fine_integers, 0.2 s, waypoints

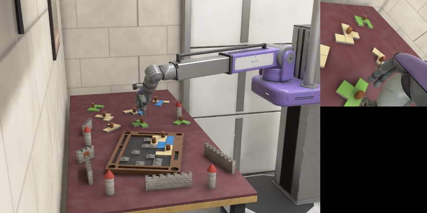R 812 103 78, 0 0 -100, 19 -98 0, 29, tips 15 26 122, 24 70 123, 6 70 123, -8 32 78, -18 32 70. Base. Camera 1128 1816 672, -22 -92 -32, -97 23 -1
81206,10338,7808,-31249,-3027,-49,2912,1511,2574,12199,2361,6993,12300,626,6979,12337,-840,3181,7793,-1812,3223,7029,0,0,0

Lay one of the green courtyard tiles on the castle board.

81199,10062,7522,-31293,-2855,4,2935,1520,2551,12202,2361,7045,12298,627,6973,12339,-845,3173,7761,-1827,3272,6984,-9,-2,-1
